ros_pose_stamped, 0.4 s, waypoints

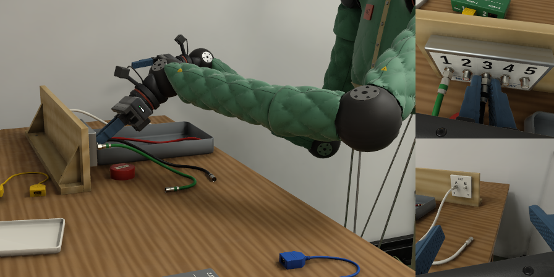R 725 -347 136, 91 41 -7, 41 -87 27, 110. L 902 219 81, 77 22 -60, 17 -98 -15, 11. Camera 977 1631 452, -21 -94 -25, -98 22 0
right_pose: {position: {x: 0.7246, y: -0.3473, z: 0.1357}, orientation: {x: -0.688, y: -0.248, z: -0.679, w: 0.053}}
right_gripper: {position: 0.1100}
left_pose: {position: {x: 0.9024, y: 0.2195, z: 0.0814}, orientation: {x: -0.892, y: -0.042, z: -0.437, w: 0.103}}
left_gripper: {position: 0.0113}

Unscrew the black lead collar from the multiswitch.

right_pose: {position: {x: 0.7251, y: -0.3475, z: 0.1356}, orientation: {x: -0.689, y: -0.248, z: -0.679, w: 0.052}}
left_pose: {position: {x: 0.9001, y: 0.2199, z: 0.0807}, orientation: {x: -0.823, y: -0.229, z: -0.444, w: -0.272}}
left_gripper: {position: 0.0005}
